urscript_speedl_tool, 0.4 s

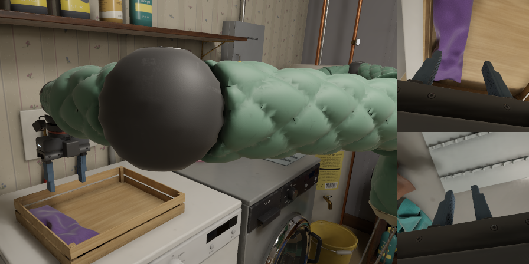R 289 347 1319, 0 100 0, 73 0 -68, 29. L -317 322 684, 0 100 0, 65 0 76, 68. Base. Camera 449, 1 26 97, 100 -4 0

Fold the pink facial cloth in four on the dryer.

speedl(in_tool([-0.162, -0.060, 0.006, 0.00, 0.01, 0.23]), a=5) # right
rq_move(173) # right
speedl(in_tool([0.045, 0.161, 0.001, -0.01, 0.00, 0.68]), a=5) # left
rq_move(121) # left
set_base([0.000, 0.000, 0.000])
